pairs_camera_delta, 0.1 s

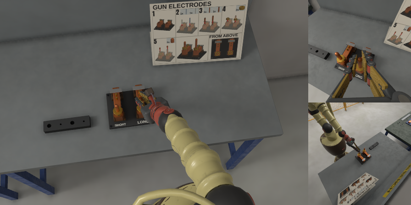R -50 -14 1339, -38 -28 88, 84 -50 20, 14. Camera 1428, 0 -39 -92

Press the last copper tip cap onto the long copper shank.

position x=+0 y=+4 z=+8 rotation rx=-0.3 ry=+0.2 rz=+0.0 grip=-7
